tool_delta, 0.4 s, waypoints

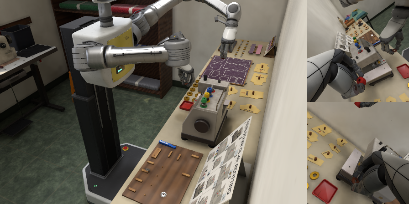R 150 702 1237, 0 100 -1, 90 0 -43, 15, tips 16 38 135, 26 70 136, 7 67 135, -11 47 60. L 360 566 1289, 0 100 0, 32 0 95, 14, tips 16 -34 134, 26 -64 135, 8 -64 135, -11 -46 60. Base. Camera 894, -2 55 83, 100 4 0

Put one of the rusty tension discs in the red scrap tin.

R529491582500501500486t500514495i498491498m500495498r500500500 L501500500500500500486t494488497i499504498m500506497r500500500 B500500500
